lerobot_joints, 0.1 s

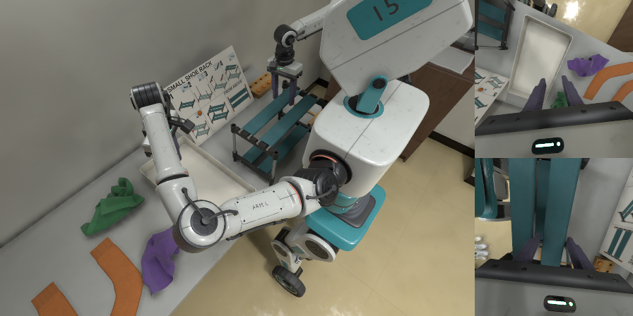R joints 125 34 -116 108 -57 81 154, 385 -143 229, -12 0 -99, 99 -1 -12, 69. L joints 134 66 -114 95 -71 105 58, 422 396 319, 0 0 -100, -50 87 -1, 42. Torso joints 371. Base. Camera -21 598 960, 39 -43 -81, -76 -65 -2
{"right_j1.pos": 125.1, "right_j2.pos": 34.2, "right_j3.pos": -116.1, "right_j4.pos": 108.0, "right_j5.pos": -57.4, "right_j6.pos": 80.8, "right_j7.pos": 153.8, "right_grip.pos": 54, "left_j1.pos": 134.4, "left_j2.pos": 65.6, "left_j3.pos": -113.7, "left_j4.pos": 95.0, "left_j5.pos": -70.8, "left_j6.pos": 105.4, "left_j7.pos": 58.1, "left_grip.pos": 33, "t1.pos": 370.5, "forward.pos": 0.0, "left.pos": 0.0, "turn_left.pos": 0.0}

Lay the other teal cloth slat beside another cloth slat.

{"right_j1.pos": 125.7, "right_j2.pos": 34.2, "right_j3.pos": -115.6, "right_j4.pos": 107.6, "right_j5.pos": -56.7, "right_j6.pos": 81.7, "right_j7.pos": 153.7, "right_grip.pos": 54, "left_j1.pos": 134.4, "left_j2.pos": 65.7, "left_j3.pos": -113.7, "left_j4.pos": 95.0, "left_j5.pos": -70.8, "left_j6.pos": 105.4, "left_j7.pos": 58.1, "left_grip.pos": 33, "t1.pos": 370.6, "forward.pos": -0.1, "left.pos": 0.0, "turn_left.pos": 0.0}
